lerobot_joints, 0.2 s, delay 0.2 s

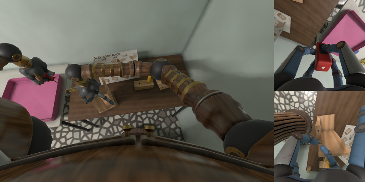R joints -13 58 -83 92 57 -97 125, 400 304 340, 0 0 -100, 91 -40 0, 15, tips 0 -18 162, 145 0 158, 0 17 163, -144 0 159. L joints 98 84 -105 119 63 -74 22, 504 623 419, 19 17 -97, -98 8 -18, 31, tips 0 25 176, 15 -12 173, -21 -25 176, -34 13 179. Torso joints 616. Base. Camera 97 8 1078, 42 1 -91, 2 -100 0
{"right_j1.pos": -13.4, "right_j2.pos": 57.6, "right_j3.pos": -83.0, "right_j4.pos": 91.7, "right_j5.pos": 57.2, "right_j6.pos": -96.7, "right_j7.pos": 125.0, "right_grip.pos": 8, "right_thumb_x.pos": 0.0, "right_thumb_y.pos": -17.7, "right_thumb_z.pos": 162.5, "right_index_x.pos": 145.1, "right_index_y.pos": -0.2, "right_index_z.pos": 158.4, "right_middle_x.pos": -0.2, "right_middle_y.pos": 17.2, "right_middle_z.pos": 162.5, "right_ring_x.pos": -143.8, "right_ring_y.pos": -0.1, "right_ring_z.pos": 159.0, "left_j1.pos": 98.5, "left_j2.pos": 83.8, "left_j3.pos": -104.8, "left_j4.pos": 118.8, "left_j5.pos": 63.1, "left_j6.pos": -73.8, "left_j7.pos": 21.7, "left_grip.pos": 16, "left_thumb_x.pos": 0.0, "left_thumb_y.pos": 25.4, "left_thumb_z.pos": 175.6, "left_index_x.pos": 14.6, "left_index_y.pos": -11.5, "left_index_z.pos": 172.5, "left_middle_x.pos": -21.2, "left_middle_y.pos": -25.3, "left_middle_z.pos": 175.8, "left_ring_x.pos": -34.2, "left_ring_y.pos": 12.7, "left_ring_z.pos": 178.6, "t1.pos": 616.2, "forward.pos": 0.0, "left.pos": 0.0, "turn_left.pos": 0.0}

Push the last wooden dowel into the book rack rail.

{"right_j1.pos": -13.5, "right_j2.pos": 57.5, "right_j3.pos": -83.0, "right_j4.pos": 91.7, "right_j5.pos": 57.2, "right_j6.pos": -96.7, "right_j7.pos": 125.0, "right_grip.pos": 3, "right_thumb_x.pos": 0.0, "right_thumb_y.pos": -12.7, "right_thumb_z.pos": 162.5, "right_index_x.pos": 145.9, "right_index_y.pos": -0.2, "right_index_z.pos": 157.2, "right_middle_x.pos": -0.2, "right_middle_y.pos": 12.8, "right_middle_z.pos": 162.8, "right_ring_x.pos": -145.8, "right_ring_y.pos": -0.2, "right_ring_z.pos": 157.6, "left_j1.pos": 98.5, "left_j2.pos": 83.8, "left_j3.pos": -104.7, "left_j4.pos": 118.9, "left_j5.pos": 63.1, "left_j6.pos": -73.8, "left_j7.pos": 21.8, "left_grip.pos": 8, "left_thumb_x.pos": 5.0, "left_thumb_y.pos": -2.6, "left_thumb_z.pos": 157.6, "left_index_x.pos": -12.4, "left_index_y.pos": -1.6, "left_index_z.pos": 152.5, "left_middle_x.pos": -9.3, "left_middle_y.pos": 14.7, "left_middle_z.pos": 149.8, "left_ring_x.pos": 21.8, "left_ring_y.pos": 5.7, "left_ring_z.pos": 133.7, "t1.pos": 616.2, "forward.pos": 0.1, "left.pos": -0.2, "turn_left.pos": 0.0}
